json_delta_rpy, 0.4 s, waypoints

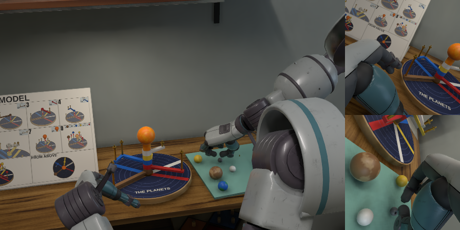R 662 171 37, 49 -11 -87, 34 94 7, 0, tips 25 42 133, 27 70 134, 8 50 80. L 418 533 103, 48 -63 -61, -82 -57 -5, 119, tips 21 14 152, 30 -130 154, 6 -130 155. Base. Camera -573 572 757, 90 -18 -40, -20 -98 -2

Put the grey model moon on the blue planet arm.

{"right": {"position": {"x": -10.0, "y": -1.0, "z": -20.6}, "rotation": {"roll": 5.5, "pitch": 14.6, "yaw": -14.8}, "thumb": {"thumb_x": -0.7, "thumb_y": 0.4, "thumb_z": -0.7}, "index": {"index_x": -0.5, "index_y": -0.2, "index_z": -0.2}, "middle": {"middle_x": 0.0, "middle_y": -0.2, "middle_z": 0.7}}, "left": {"position": {"x": 0.2, "y": 0.0, "z": -0.3}, "thumb": {"thumb_x": -0.1, "thumb_y": -0.2, "thumb_z": 0.1}, "index": {"index_x": 0.0, "index_y": 0.1, "index_z": 0.0}, "middle": {"middle_x": 0.1, "middle_y": -0.2, "middle_z": 0.0}}}
